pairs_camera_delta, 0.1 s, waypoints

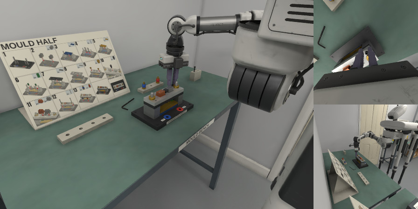R 63 -93 792, -5 86 51, 91 -18 38, 14. Base. Camera 418, 4 -86 -51

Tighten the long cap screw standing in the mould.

position x=-4 y=+2 z=-4 rotation rx=+1.6 ry=-37.9 rz=-22.3 | base forward=+0 left=+0 turn_left=+0.0
